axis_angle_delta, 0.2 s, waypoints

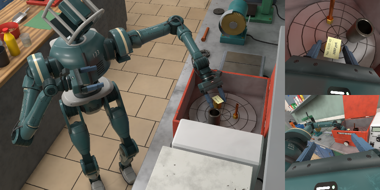R 283 12 362, 8 99 -8, 99 -8 -7, 110. L 487 529 120, 71 4 -70, 6 -100 1, 66. Camera 1398 -199 1254, -69 26 -68, 42 90 -8

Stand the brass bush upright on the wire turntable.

right position: 0.0 0.0 0.0
left position: 0.0 0.0 0.0; rotation: -0.86 0.51 0.06 0.1; gripper: 7.2
